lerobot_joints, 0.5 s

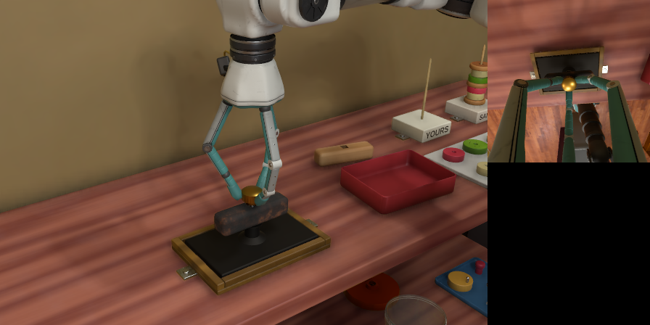R joints 106 14 -87 110 102 -92 -136, 483 100 99, 0 0 -100, -62 -79 0, 26, tips 0 -20 199, 17 11 200, -15 10 199. Torso joints 292. Camera -106 564 526, 71 -54 -45, -61 -79 0
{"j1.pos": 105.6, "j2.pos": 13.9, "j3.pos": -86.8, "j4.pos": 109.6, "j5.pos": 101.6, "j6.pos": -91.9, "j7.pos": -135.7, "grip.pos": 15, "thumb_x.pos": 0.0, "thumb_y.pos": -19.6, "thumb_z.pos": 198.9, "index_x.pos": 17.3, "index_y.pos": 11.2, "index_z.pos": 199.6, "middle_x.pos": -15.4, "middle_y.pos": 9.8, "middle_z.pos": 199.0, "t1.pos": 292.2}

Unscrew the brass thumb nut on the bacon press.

{"j1.pos": 105.3, "j2.pos": 13.9, "j3.pos": -86.7, "j4.pos": 109.5, "j5.pos": 101.5, "j6.pos": -92.0, "j7.pos": -135.8, "grip.pos": 6, "thumb_x.pos": -0.5, "thumb_y.pos": -12.5, "thumb_z.pos": 196.9, "index_x.pos": 7.8, "index_y.pos": 5.3, "index_z.pos": 196.4, "middle_x.pos": -5.2, "middle_y.pos": 4.8, "middle_z.pos": 195.6, "t1.pos": 292.6}
